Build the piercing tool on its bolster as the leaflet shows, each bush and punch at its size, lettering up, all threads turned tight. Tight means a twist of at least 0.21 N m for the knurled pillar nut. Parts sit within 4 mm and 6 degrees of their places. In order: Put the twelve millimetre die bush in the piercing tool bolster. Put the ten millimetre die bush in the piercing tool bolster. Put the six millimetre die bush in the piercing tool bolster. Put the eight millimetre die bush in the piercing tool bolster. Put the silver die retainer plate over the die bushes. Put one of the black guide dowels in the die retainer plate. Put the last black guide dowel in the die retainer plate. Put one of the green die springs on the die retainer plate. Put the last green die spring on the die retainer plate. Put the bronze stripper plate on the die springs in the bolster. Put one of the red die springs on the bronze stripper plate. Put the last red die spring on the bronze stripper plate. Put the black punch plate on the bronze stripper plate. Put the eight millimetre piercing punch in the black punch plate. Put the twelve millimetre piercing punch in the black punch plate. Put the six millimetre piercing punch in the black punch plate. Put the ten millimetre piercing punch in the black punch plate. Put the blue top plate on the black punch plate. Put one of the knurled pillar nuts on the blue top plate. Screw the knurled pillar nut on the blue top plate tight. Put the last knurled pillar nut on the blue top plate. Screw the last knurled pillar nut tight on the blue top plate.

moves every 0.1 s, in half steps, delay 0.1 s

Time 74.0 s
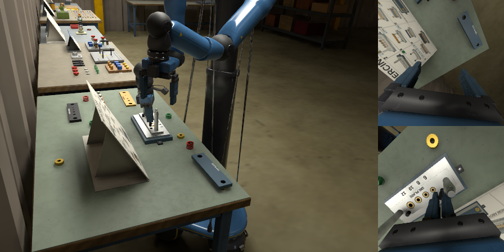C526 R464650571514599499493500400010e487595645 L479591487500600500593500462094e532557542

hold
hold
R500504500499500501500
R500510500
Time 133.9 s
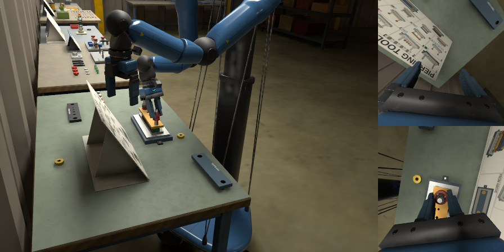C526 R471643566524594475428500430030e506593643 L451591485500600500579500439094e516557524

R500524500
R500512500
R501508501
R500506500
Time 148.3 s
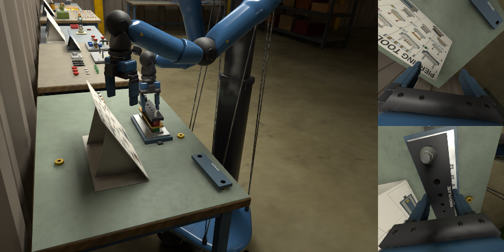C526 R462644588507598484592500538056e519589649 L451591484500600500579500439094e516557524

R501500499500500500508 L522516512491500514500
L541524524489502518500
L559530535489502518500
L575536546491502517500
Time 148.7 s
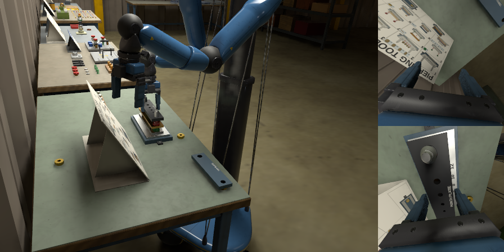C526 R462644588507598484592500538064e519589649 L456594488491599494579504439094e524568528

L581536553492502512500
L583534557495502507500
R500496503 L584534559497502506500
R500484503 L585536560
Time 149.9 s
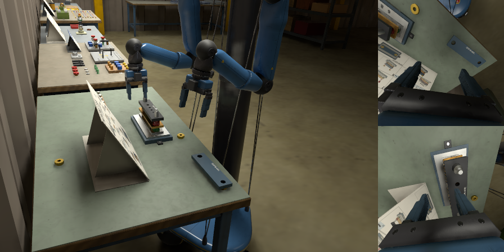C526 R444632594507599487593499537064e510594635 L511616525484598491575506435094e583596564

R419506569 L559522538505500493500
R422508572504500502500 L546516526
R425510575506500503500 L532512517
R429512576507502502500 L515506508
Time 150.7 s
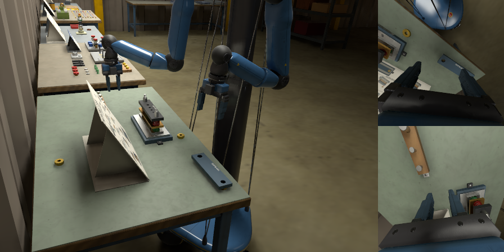C526 R410635627505600493594498535038e485595628 L527622535489599494575505434094e599593572

R436514584506500503500
R440514585506502503500
R441516587507502505500
R443518583507502505500
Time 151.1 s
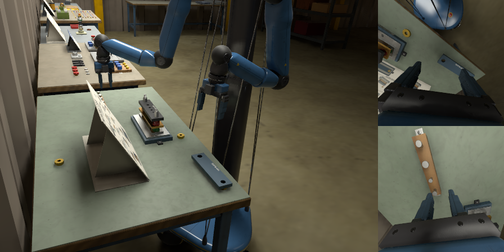C526 R396638645503600496594498534038e472593632 L527622535489599494575505434094e599593572

R446520577505500506500
R455520566504500504500
R464520555
R474518540
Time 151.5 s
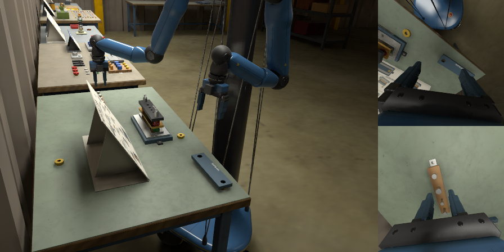C526 R385643662501600499594500533038e461589638 L527622535489599494575505434094e599593572

R482516528503500503500 L500500500
R490508512
hold
hold
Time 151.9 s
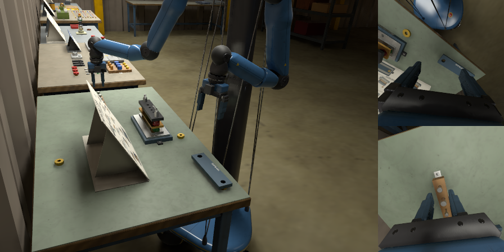C526 R381646669500600500594500533038e456586641 L527622535489599494575504434094e599593572

hold
R500500500
hold
hold
R499502501
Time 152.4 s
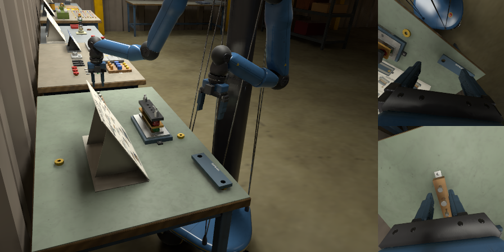C526 R380646669499600500594501533038e456586641 L527622535489599494575504434094e599593572

hold
hold
hold
R500518500499500499491
R497536500
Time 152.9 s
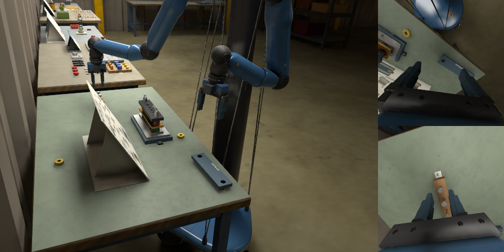C526 R380646669499600500594501533038e456586641 L527622535489599494575505434094e599593572

R497538500
R500532500
R500524500
R500514500
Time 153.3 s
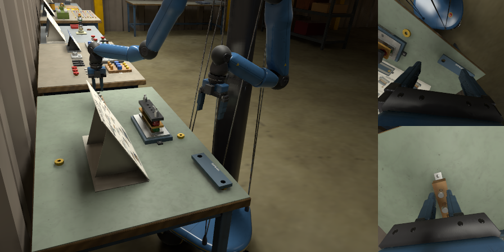C526 R380654669500600499594500533029e454585642 L527622535489599494575504434094e599593572

hold
hold
R500500500501500499471
hold
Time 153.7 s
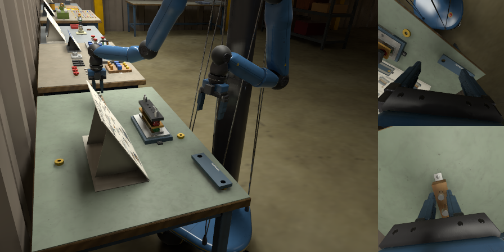C526 R380656669500600499594500533029e454585642 L527622535489599494575505434094e599593572

R500500500
hold
hold
hold
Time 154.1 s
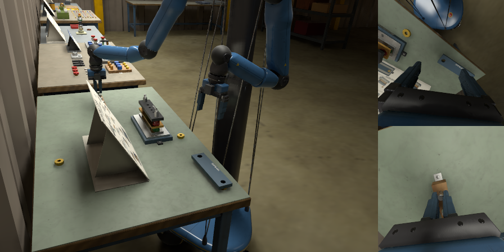C526 R380656669501600500594499533014e454585642 L527622535489599494575504434094e599593572

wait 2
R500496500
R500482500
R500464500
R501446499
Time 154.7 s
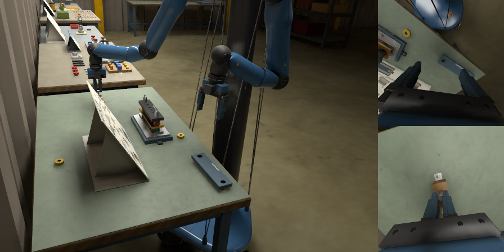C526 R380653669501600500594499533014e454585642 L527622535489599494575504434094e599593572

R504438496
R509438483500500500500
R516440467500500503500
R526446443
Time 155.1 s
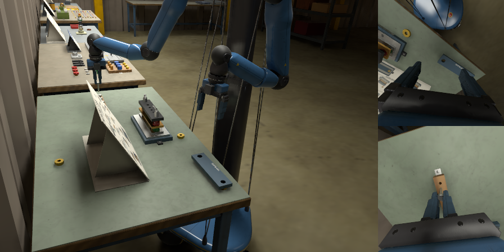C526 R381640666500600500594500533014e456586641 L527622535489599494575504434094e599593572

R536456424500500503500
R540470414
R542482410499500501500
R543492408
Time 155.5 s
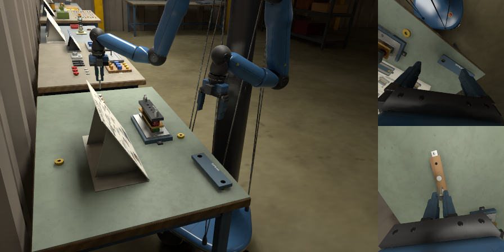C526 R389631649497600501594502533014e465591634 L527622535489599494575504434094e599593572

R545500407
R542506407
R542512407
R539518412
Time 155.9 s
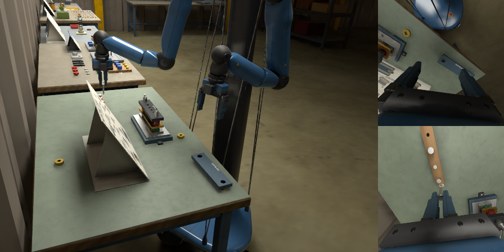C526 R398631629497600501594503533014e476594628 L527622535489599494575504434094e599593572

R534524419497500497500
R527528432499500496500
R519528444499500496500
R512522459
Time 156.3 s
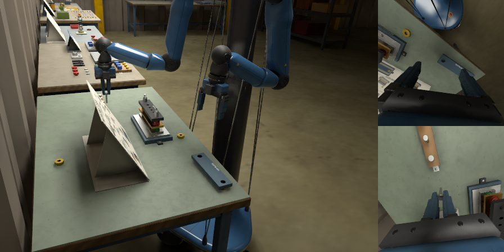C526 R405637612499600501594501533014e483595626 L527622535489599494575504434094e599593572

R505516471
R502510485
hold
hold
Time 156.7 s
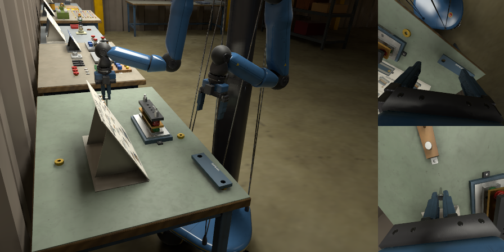C526 R407640607500600500594500533014e484595625 L527622535489599494575504434094e599593572

hold
B498499499
B493496495
R501498501 B485492490
B477488485
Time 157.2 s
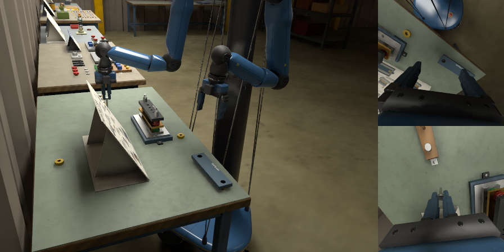C526 R407640609500600500594500533014e484595627 L526622536489599495575505434094e599593573

B469484481
B464481477
B459479473
B456477471
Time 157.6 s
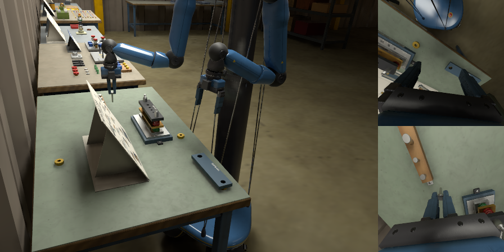C526 R410640631500600500596500527014e488595645 L525622552489599495571505430094e600593585

B454476471
B454477470
B455477470
B458478473
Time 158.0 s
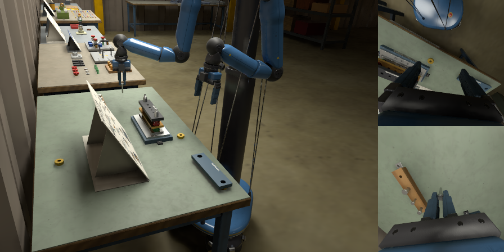C526 R416640667500600500598500518014e496595673 L524622577488599496564504424094e602593602

B462480475
B467483478
B474486483
B481490488
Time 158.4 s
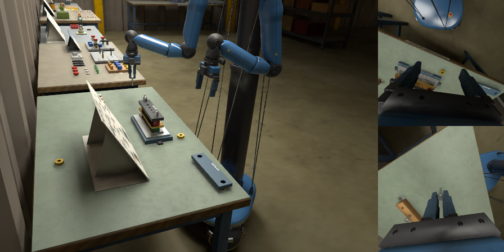C526 R425640696499600499599501511014e504595696 L525622599488599497558504419094e604593617

B489494492
hold
hold
R508502479
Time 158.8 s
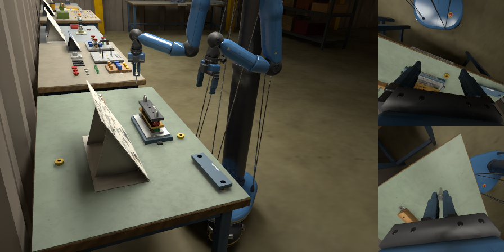C526 R429640706499600499600501508014e507595703 L526622605488599497556504417094e606593622

R521502464500500503500
R533496450
R544486435498500504500
R550478421498500504500
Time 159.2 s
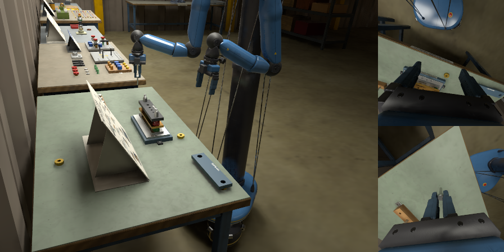C526 R432640698498600500600502508014e512595702 L525622604488599497556504417094e605593622

R550476413497500503500
R548474407
R545472404496500501500
R542472404
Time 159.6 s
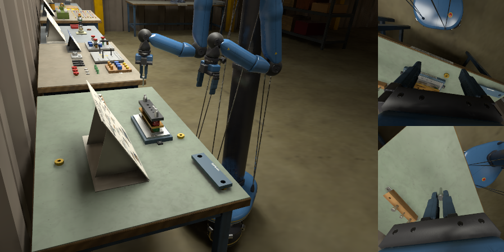C526 R443635679495600499600505508014e520596703 L526622605488599497556504417094e606593622

R542474404496500498500
R539474404496500498500
R537476401496500498500
R533478397
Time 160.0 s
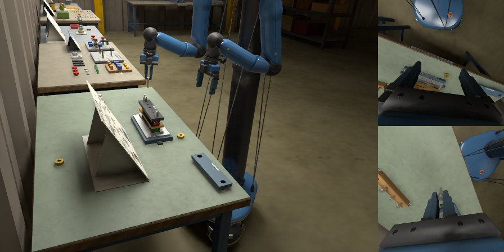C526 R453629658495600497600506508014e518596703 L526622605488599497556504417094e605593622

R528480395497500497500
R523484395
R520486395
R519488393499500499500
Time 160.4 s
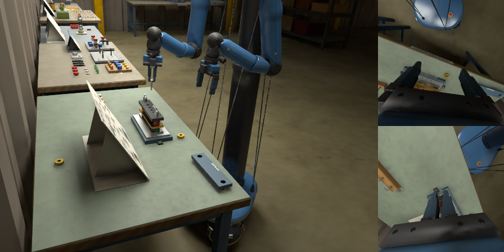C526 R459625635495600496600505508014e511595694 L526622604488599497556504417094e605593622

R519490393499500496500
R516496393502500496500
R510500393503500497500
R507504396503500497500
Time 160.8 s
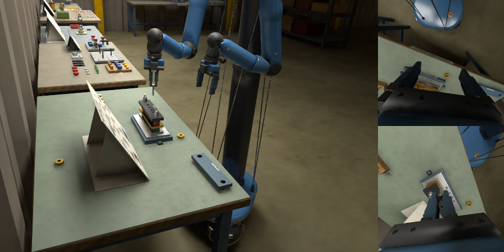C526 R463623612497600497600503508014e504591678 L526622605488599497556504417094e605593622

R503508402502500496500
R498512415
R496512430501500499500
R495512450
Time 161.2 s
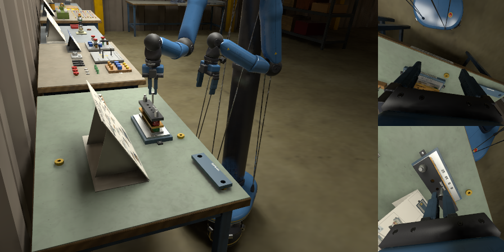C526 R464625591500600499600500508014e498584662 L526622604488599497556504417094e606593622

R496510466
R498506483
hold
hold
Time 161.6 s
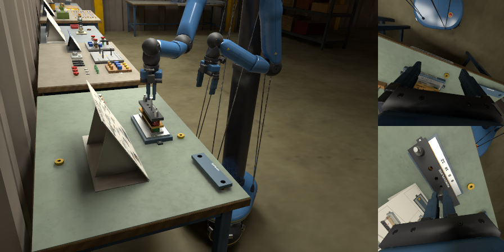C526 R464628583500600500600500508014e496579655 L526622604488599497556504417094e606593622

hold
hold
hold
R500500503
hold
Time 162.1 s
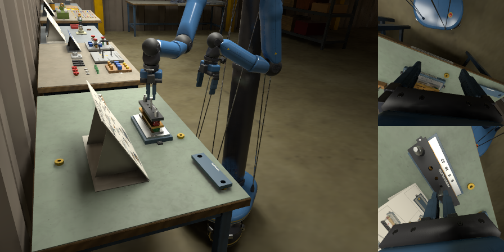C526 R464628583500600500600500508014e496579655 L526622604488599497556505417094e606593622

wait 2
R501502501
R503506503500502500500
R501508501
R500508500
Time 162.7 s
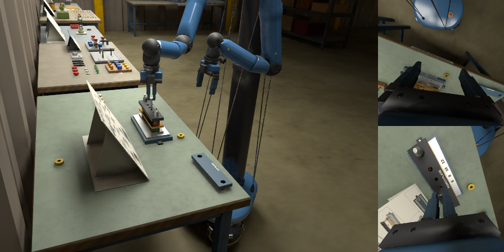C526 R464628583500600500600500507014e497580656 L526622604488599497556505417094e605593622

R500508500
R500508500
hold
hold
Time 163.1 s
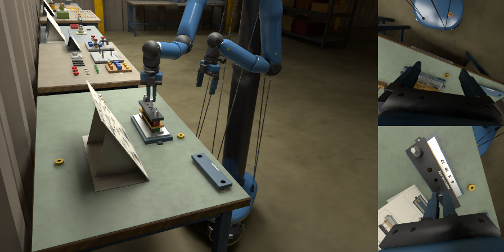C526 R464630583500600500600500507014e497580656 L526622604488599497556505417094e605593622

hold
R501510501
R501522501
R500528500
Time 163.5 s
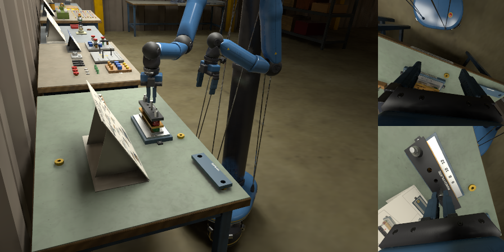C526 R464632583500600500600500507014e497580656 L526622604488599497556505417094e605593622

R500526500
R500524500
R500524500
R500518500
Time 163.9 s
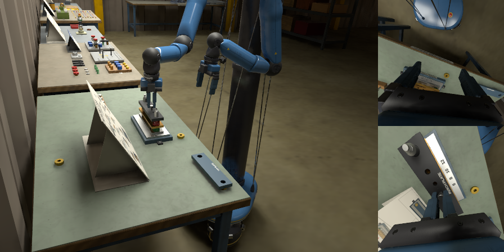C526 R464638583500600500600500507014e497580656 L526622604488599497556505417094e605593622

R500512500
R500508500
R500504500
R500504500
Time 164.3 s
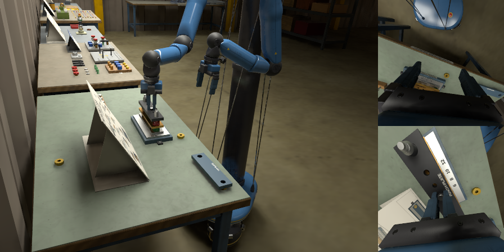C526 R464641583500600500600500507014e497580656 L526622605488599497556504417094e605593622

hold
hold
R500504500500500500510
hold
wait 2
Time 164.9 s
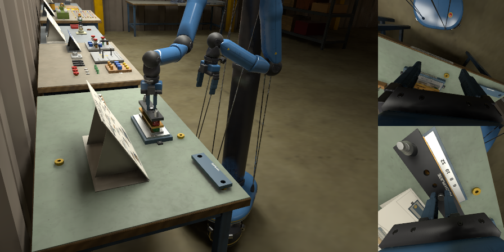C526 R464641584500600500600500507024e497580656 L526622605488599497556504417094e606593622

R500492500
R499476501
R485462511
R468454524
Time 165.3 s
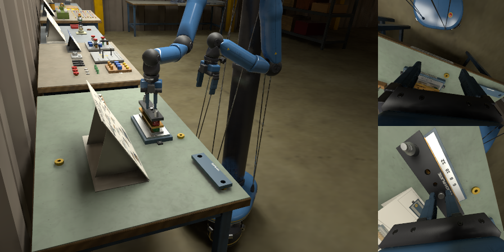C526 R463638584500600500600500507024e497580656 L526622604488599497556505417094e605593622

R447460540
R430472554
R421484562
R419494566
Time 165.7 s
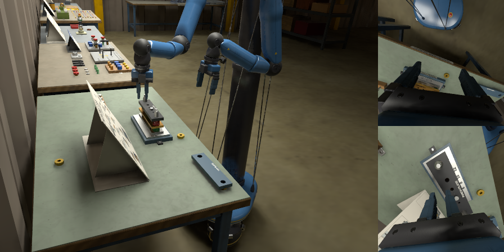C526 R450630593500600500600500507024e493581660 L526622604488599497556505417094e605593622

R421502567499500501518
R422508569
R423512570501500501500
R426514571
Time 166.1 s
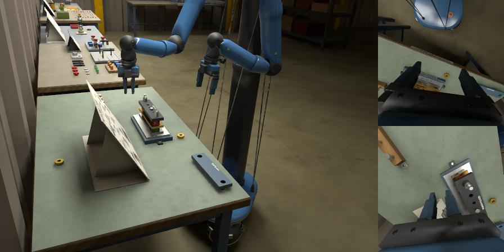C526 R433631609500600499600500507024e487583667 L526622604488599497556505417094e605593622

R426516571
R428518572
R429520573
R429520573
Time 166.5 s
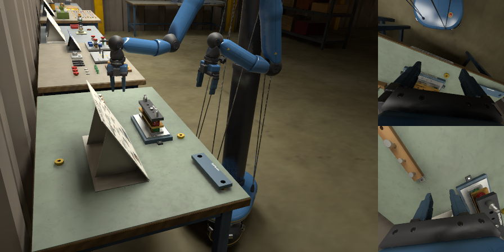C526 R416635625500600499600500507042e481582673 L526622604488599497556505417094e606593622

R430520575
R430520575501500501500
R432522574
R436522570
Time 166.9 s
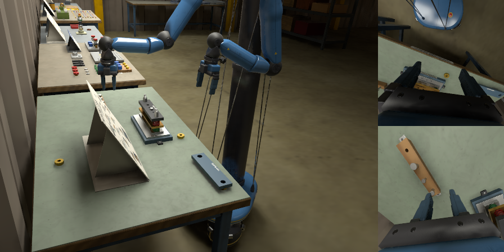C526 R401640641500600500600500507042e473580678 L526622604488599497556505417094e606593622

R444520563
R451518553501500499500
R460514539
R471510527
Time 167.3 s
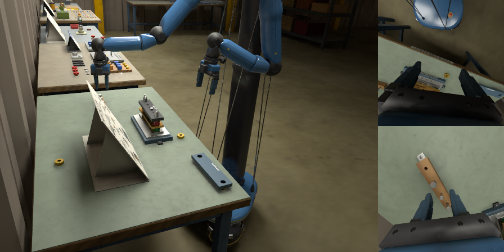C526 R389645654501600500600499507042e463574682 L526622605488599497556505417094e606593622

R481506518
hold
hold
R501500499
